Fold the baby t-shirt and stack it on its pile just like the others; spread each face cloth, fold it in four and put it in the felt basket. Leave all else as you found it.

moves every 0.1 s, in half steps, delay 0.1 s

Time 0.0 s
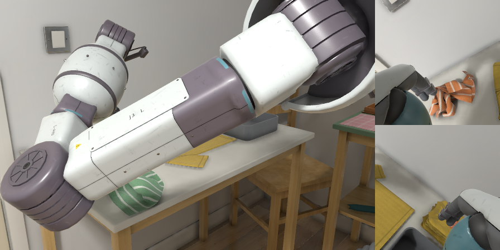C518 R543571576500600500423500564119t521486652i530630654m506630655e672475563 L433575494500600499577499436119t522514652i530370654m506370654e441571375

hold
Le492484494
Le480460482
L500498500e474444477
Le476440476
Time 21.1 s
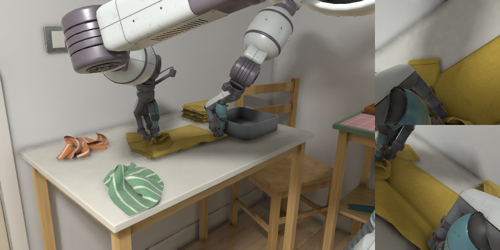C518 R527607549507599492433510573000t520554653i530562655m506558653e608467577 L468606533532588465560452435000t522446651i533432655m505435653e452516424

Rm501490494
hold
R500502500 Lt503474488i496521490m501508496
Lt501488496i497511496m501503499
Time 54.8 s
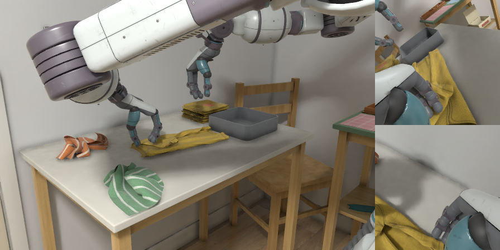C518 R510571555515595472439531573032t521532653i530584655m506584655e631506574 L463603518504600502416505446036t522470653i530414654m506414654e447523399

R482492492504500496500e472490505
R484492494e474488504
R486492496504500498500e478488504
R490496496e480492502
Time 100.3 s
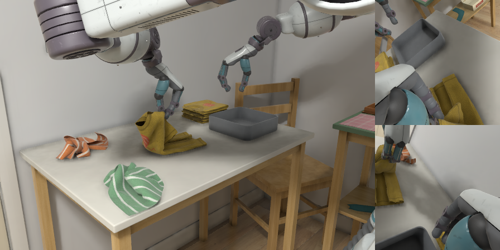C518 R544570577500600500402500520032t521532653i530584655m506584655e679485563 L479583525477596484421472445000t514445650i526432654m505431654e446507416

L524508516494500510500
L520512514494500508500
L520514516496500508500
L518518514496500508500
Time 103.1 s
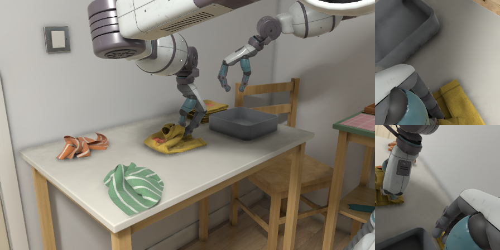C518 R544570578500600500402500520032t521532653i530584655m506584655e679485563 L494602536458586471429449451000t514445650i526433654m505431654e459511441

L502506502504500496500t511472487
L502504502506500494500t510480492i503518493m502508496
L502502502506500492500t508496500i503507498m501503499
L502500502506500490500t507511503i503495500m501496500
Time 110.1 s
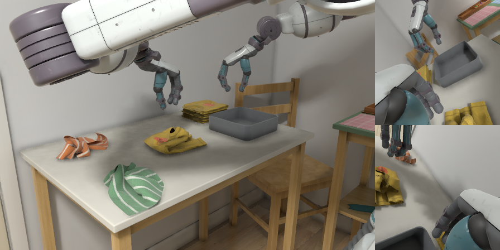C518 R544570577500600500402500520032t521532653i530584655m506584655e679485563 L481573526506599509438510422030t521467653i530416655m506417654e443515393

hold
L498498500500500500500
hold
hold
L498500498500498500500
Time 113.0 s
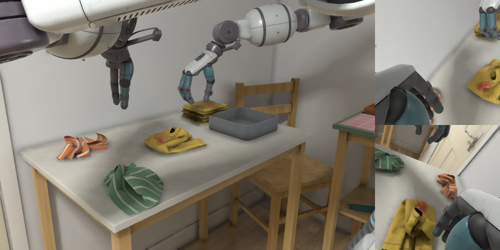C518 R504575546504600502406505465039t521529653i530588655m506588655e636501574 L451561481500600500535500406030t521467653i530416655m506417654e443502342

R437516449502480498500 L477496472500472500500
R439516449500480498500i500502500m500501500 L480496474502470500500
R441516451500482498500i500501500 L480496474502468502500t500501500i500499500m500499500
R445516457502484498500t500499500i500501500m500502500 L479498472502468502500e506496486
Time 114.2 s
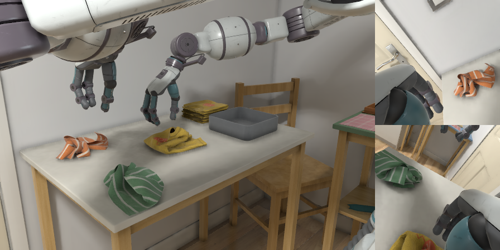C518 R478587525507600504418508443046t522525653i530591655m506591655e600511571 L437559464495600503589506454033t521469653i530415655m506416654e445504335

R490534490 L486498482500472504500t500501500m500499500
R490536492 L488498484500474504500m500499500
R492536494 L490500486500478502500e496502510
R494534494 L492500488500482502500e496498510
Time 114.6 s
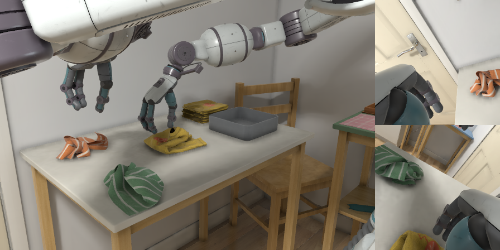C518 R476595523507600504418508443046t522525653i530591655m506591655e598515569 L434558461492600503596509472034t521469653i530415655m506414654e445505337

R494530496 L492500490500484502500t500501500i500499500
R496522498 L494500494500488502500
R498514498 L496500496
L498500498498498500500
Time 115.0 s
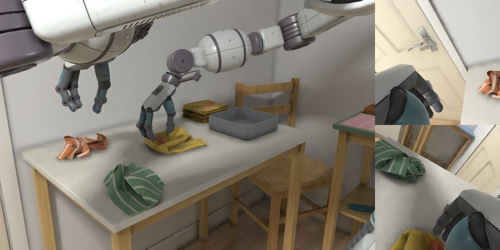C518 R475600522507600504418508443046t522525653i530591655m506591655e596518567 L433558459490600502598510480036t521470653i530414655m506414654e445506338

R500502500
hold
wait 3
R500492500
R500484500
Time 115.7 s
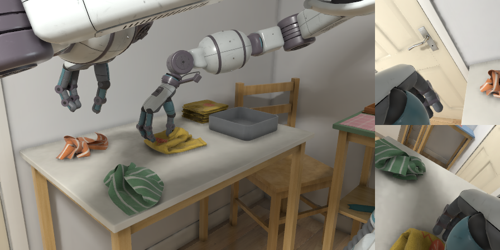C518 R475600522507600504418508443046t522525653i530591655m506591655e596518567 L433558459491600502598510481036t521470653i530414655m506414654e445506339

R500474500
R500470500
R498472500
R498480500
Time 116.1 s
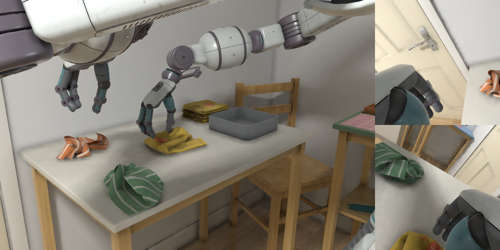C518 R475594522506600504418508443046t522525653i530591655m506591655e597516568 L433558459491600502598510481036t521470653i530414655m506414654e445506339

R496490496
R490498492
R482504488e480498494
R478506484e474498492
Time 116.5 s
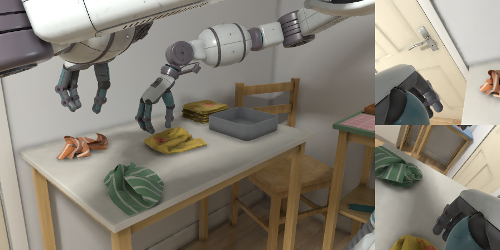C518 R473593521507600504418508443046t522525653i530591655m506591655e595515568 L433558459491600502598510481036t521470653i530414655m506414654e445506339

R474506483
R476510480
R482510486
R488512492
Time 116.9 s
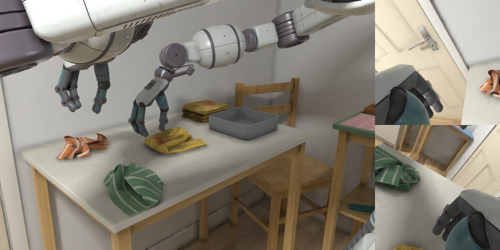C518 R468594517507600504418508443046t522525653i530591655m506591655e589516566 L433558459491600502598509481036t521470653i530414655m506414654e445505339

R494516496
R500522498
R502528500
R502532502
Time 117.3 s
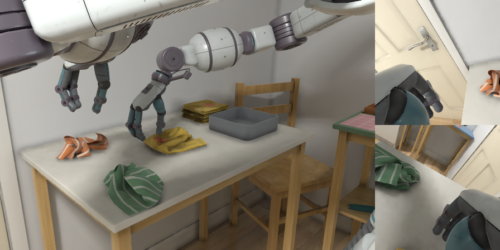C518 R467598517507600504418508443046t522525653i530591655m506591655e588519565 L433558459491600502598510481036t521470653i530414655m506414654e445505339

R500526502
R502520500
R504516502
R506512504502500500500
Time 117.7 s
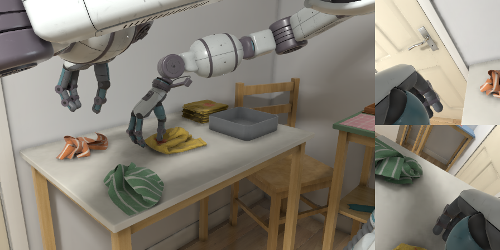C518 R467603517507600504418508443046t522525653i530591655m506591655e589521564 L433558459491600502598510481036t521470653i530414655m506414654e445505339

R508506506
R508504506
R510504508
R512504510500502498500
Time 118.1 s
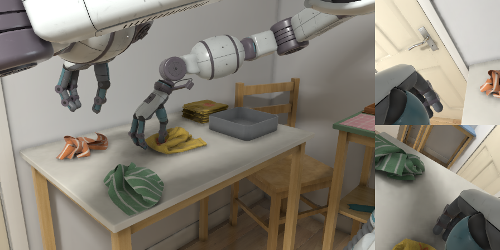C518 R469605518507600505418508443046t522525653i530591655m506591655e590521564 L433558459491600502598510481036t521470653i530414655m506414654e445505339

R514504510
R514504510502500498500e508492508
R512502508e506490508
R508500506
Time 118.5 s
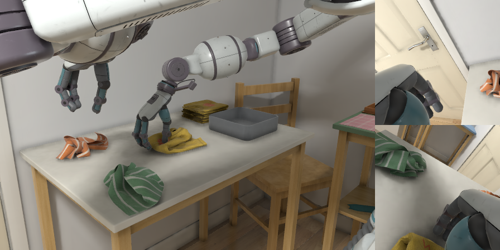C518 R472606520508600506418510443046t522525653i530591655m506591655e592520565 L433558459491600502598509481036t521470653i530414655m506414654e445506339

R506500506 L500498500
R504502504
R502502502
hold
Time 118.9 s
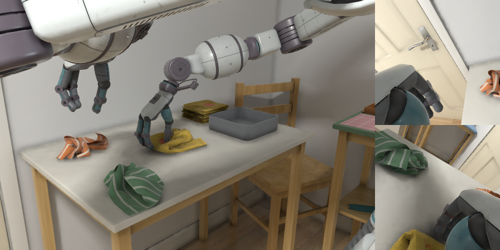C518 R473606521508600506418510443046t522525653i530591655m506591655e593520566 L433558459491600502598510481036t521470653i530414655m506414654e445506339

hold
hold
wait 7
R502504502
R504510502
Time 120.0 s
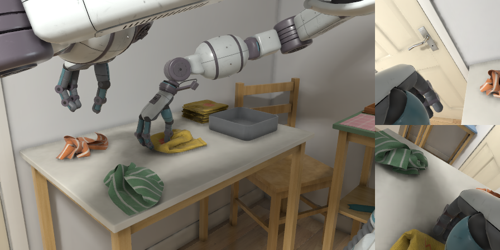C518 R473606521508600506418510443046t522525653i530591655m506591655e593520566 L433558459491600502598510481036t521470653i530414655m506414654e445506339

R506514504500500502500
R504514504498500502500
R504512504
hold
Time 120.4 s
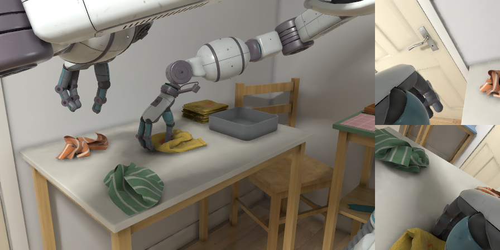C518 R474608522507600505418509443045t522525653i530591655m506591655e594521565 L433558459491600502598510481036t521470653i530414655m506414654e445506339

Rt499499500
R502506502
hold
Rt499498501
R502504502
hold
Rt500497500
hold
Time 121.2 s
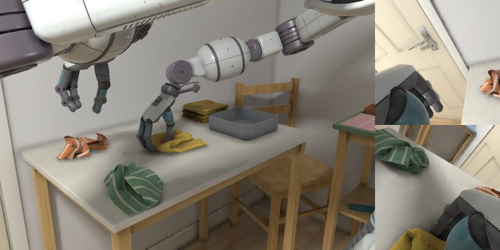C518 R474608522507600505418509443046t521525653i530592655m506591655e595521565 L433558459491600502598510481036t521470653i530414655m506414654e445506339

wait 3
Ri499499500
hold
hold
Rt499500500i500498500m500499500
Rt500503500i500498500m500498500
R504506502t501507499i500495499m500497499
Rt501514497i500491498m500495498
R504504502t502521496i500486497m500492498
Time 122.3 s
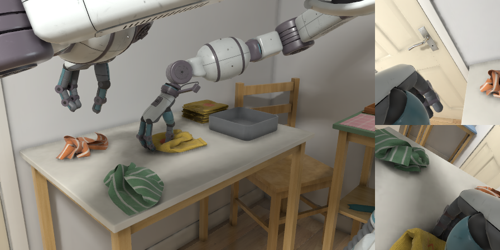C518 R475608522507600505418509443040t521528653i529587654m506589654e595521566 L433558459491600502598510481036t521470653i530414655m506414654e445506339

R502504502t502526493i500484496m500491497
R502504502t502521494i500488497m500492498
R502504500t501512496m500494499
R502504500t500503500i500497500m500497501
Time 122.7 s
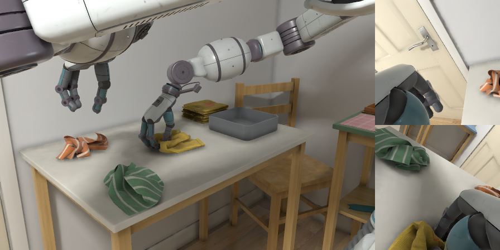C518 R475609523507600505418509443007t523549648i529574651m506579651e596521566 L433558459491600502598510481036t521470653i530414655m506414654e445506339

R504504500t500500501i500497500
Rt500499502m500499501
R504504502t500497502i500498501
R504506502t500497502i500499501
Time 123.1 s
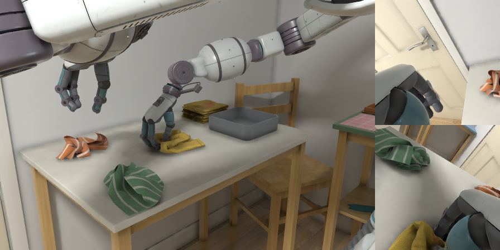C518 R475609523507600505418509443007t522549649i529574652m506577653e596521566 L433558459491600502598510481036t521470653i530414655m506414654e445506339

R504506502t500496502m500499501
R504506502t500497502m500498501
R506506504t500499501i500497499m500497500
Rt500502500i500496499m500497499
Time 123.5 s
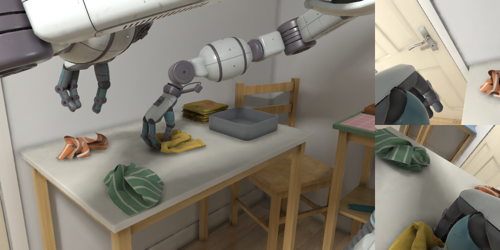C518 R476609523507600505418509443007t522548650i529574653m506576654e597521566 L433558459491600502598510481036t521470653i530414655m506414654e445506339

Rt501506498i500493498m500496498
R504506502t501507498i500492498m500495499
R506506502t502514495i500488496m500494498
R506506502t502517494i500485495m500493498
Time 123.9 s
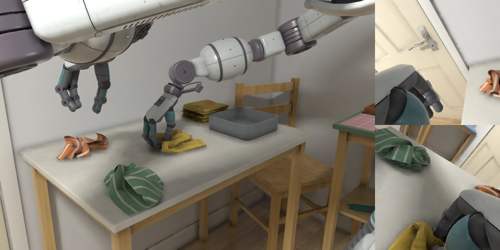C518 R476609524507600505418509443003t522549650i529573653m506573653e597521566 L433558459491600502598510481036t521470653i530414655m506414654e445506339

R504506504t503521491i500482493m501492497
R504506504t503524490i499480492m501492497
R506506502t503525488i499478491m501492497
R506506502t504526488
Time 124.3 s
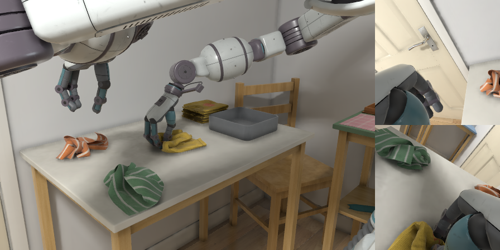C518 R477608524507600505418509443000t522551650i529572654m506569652e598521566 L433558459491600502598510481036t521470653i530414655m506414654e445506339

R506506504t504527488i500476491m500492497
Ri500476490m500491496
Rt504528487
Ri499475489m500490496
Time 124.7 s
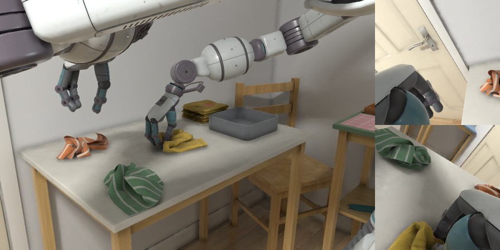C518 R478608524507600505418509443000t522552650i532571654m506568652e598521566 L433558459491600502598510481036t521470653i530414655m506414654e445506339

Rt504528487
hold
Rt504529487
Ri494477490
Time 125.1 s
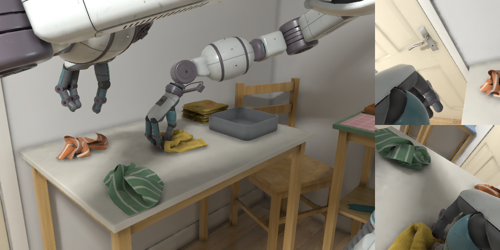C518 R478608524507600505418509443000t523552650i535570654m505567653e598521566 L433558459491600502598510481036t521470653i530414655m506414654e445506339

hold
Rt504529486i497475489m502490496
Ri503474489
hold
